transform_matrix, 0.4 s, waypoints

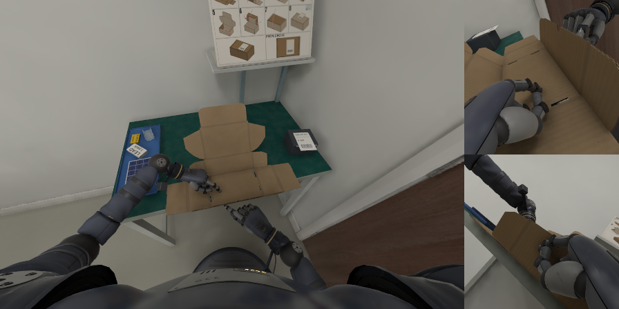R 315 -16 758, 59 57 -58, 33 48 81, 0, tips 33 78 94, 29 101 124, 5 40 64, -10 38 59, -22 37 55. L 403 116 744, -27 -24 -93, -22 96 -18, 0, tips 32 -78 94, 28 -111 121, 6 -40 64, -10 -38 58, -22 -37 55. Base. Head 0 52. Camera 123 0 1368, 62 0 -79, 0 -100 0
right matrix: -0.743 0.326 0.585 0.315 0.663 0.485 0.571 -0.016 -0.098 0.812 -0.576 0.758; gripper: 0.000; thumb: 0.033 0.078 0.094; index: 0.029 0.101 0.124; middle: 0.005 0.040 0.064; ring: -0.010 0.038 0.059; little: -0.022 0.037 0.055
left matrix: -0.938 -0.222 -0.267 0.403 -0.159 0.958 -0.238 0.116 0.308 -0.181 -0.934 0.744; gripper: 0.000; thumb: 0.032 -0.078 0.094; index: 0.028 -0.111 0.121; middle: 0.006 -0.040 0.064; ring: -0.010 -0.038 0.058; little: -0.022 -0.037 0.055
base: 0.000 0.000 0.000
head: 0.000 0.908

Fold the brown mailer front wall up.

right matrix: -0.722 0.189 0.666 0.389 0.586 0.677 0.444 -0.013 -0.367 0.711 -0.600 0.763; thumb: 0.033 0.079 0.095; index: 0.029 0.117 0.119; ring: -0.010 0.037 0.059
left matrix: -0.935 -0.226 -0.275 0.402 -0.172 0.963 -0.207 0.118 0.312 -0.146 -0.939 0.736; index: 0.024 -0.100 0.124
head: 0.001 0.905
